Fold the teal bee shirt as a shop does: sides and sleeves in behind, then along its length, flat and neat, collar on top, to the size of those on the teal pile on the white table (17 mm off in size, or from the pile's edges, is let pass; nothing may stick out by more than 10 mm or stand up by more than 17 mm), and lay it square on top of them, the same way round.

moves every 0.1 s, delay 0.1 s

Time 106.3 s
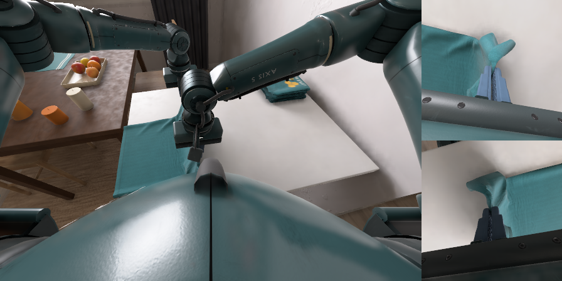C554 R489596305492600498403491478003e565517313 L475596369498600508597500522004e427519312 E500554

R508516503 L508516501
R508516503 L509517500
R508516503 L508516501
R508517502e504507501 L508516501
R507516503e503506501 L508515501
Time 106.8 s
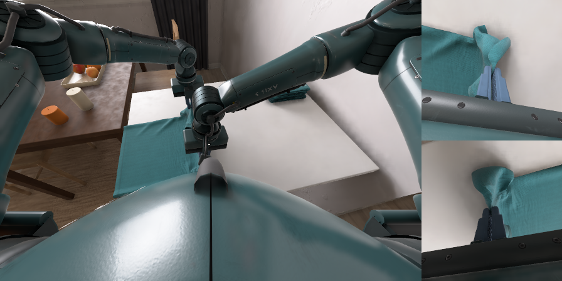C554 R493604307492600498403491478003e567521313 L479604369499600508597500522004e430524314 E500554

R507514503e502504500 L507514500
R505511502e502503500 L506511500
R504507501e501503500 L504508501
R502503500e501502500
Re500501500
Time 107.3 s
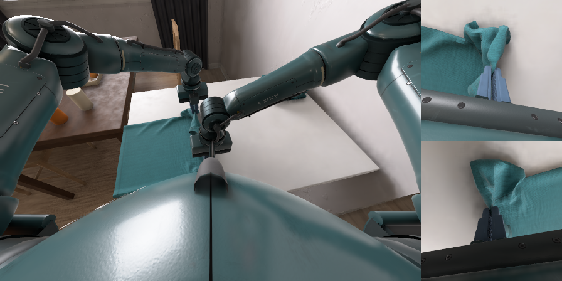C554 R496611308492600498403491478003e569524313 L483611369499600508597500522004e434529315 E500554

hold
hold
hold
L498498499502500501500
L497496498505500501500
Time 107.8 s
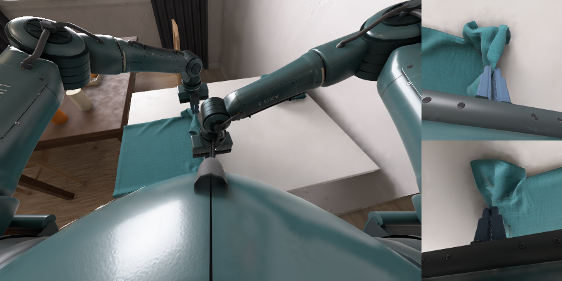C554 R496611308491600498403491478003e569523313 L482611369498600509597500522004e434528314 E500554

L495493498507500501500
L492490498509500502500
L491488498511500503500
L491488498512500503500e486485495
L491488498512500502500e482492495
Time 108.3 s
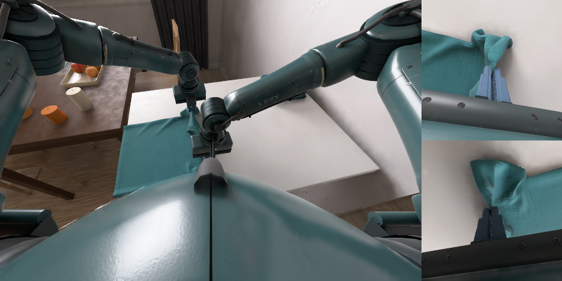C554 R496611308491600498403491478003e569523313 L478606368494596527597500522004e427520312 E500554

L491487498512500502500e483494495
L491487498512500503500
L492488497512500503500
L492489497511500503500e488494495
L492490498510500502500e488502497
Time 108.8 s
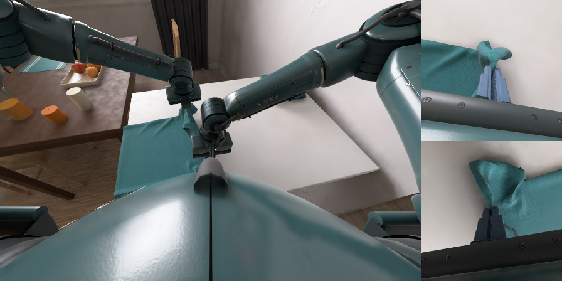C554 R496611308491600498403491478003e569524313 L473599367489587548598500522004e420516310 E500554

L493492499508500502500e490501497
L496494499505500502500
L498497500503500501500
hold
hold
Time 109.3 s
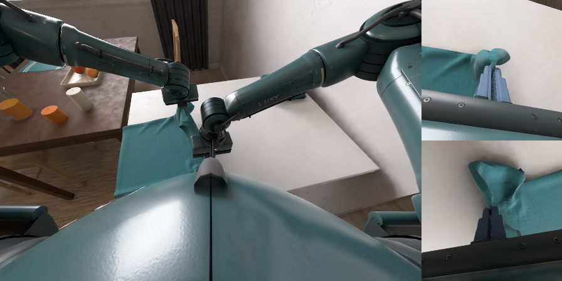C554 R496611308491600498403491478003e569523313 L471596366488582556598500522004e417515309 E500554

L500500500
hold
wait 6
L501502498
L502505496499500500500
L503509493498500500500
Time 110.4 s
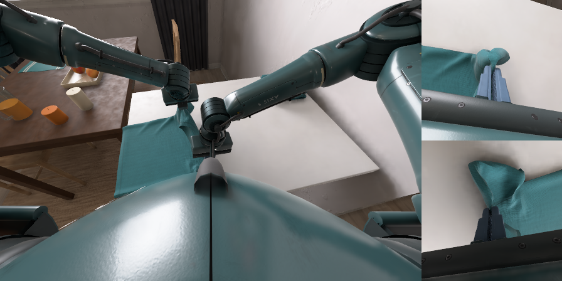C554 R496611308491600498403491478003e569523313 L472597366488582556598500522004e418516309 E500554

R500500500500500501500 L504510491498500499500
R500501500 L505512491498500499500
R500501500499500501500 L506513492498500500500
R500501500 L506513494498500500500
R500501500500500501500 L507513495498500499500
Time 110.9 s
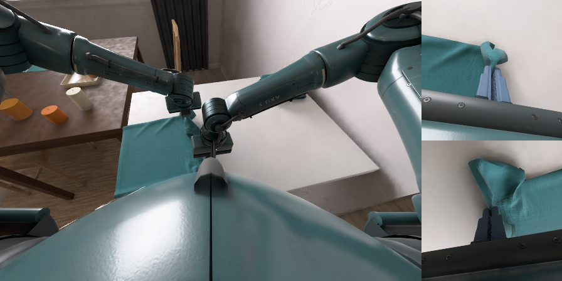C554 R496611308490599497403490478003e570524313 L474604361488584552597500522004e420520310 E500554

R500502500 L507513496497500499500e506505503
R500502500500500501500 L506512498497500500500e507505503
R501502500 L506513500496500500500e510507504
R501503500500500501500 L507513501495500501500
R501505500499500502500 L507512503493500503500
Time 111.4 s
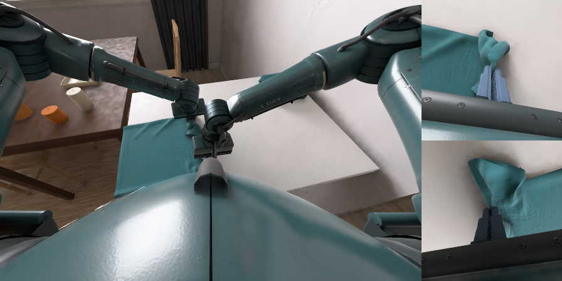C554 R497612308488599498403488478003e570525313 L478610360488587547597501522004e423523312 E500554

R502508499499500503500 L508513504490499504500
R502509499 L508513506489499504500
R502509499500500502500 L507512507489499504500
R502508499499500503500 L507510508490499504500
R504507500499500504500 L507508509491499504500
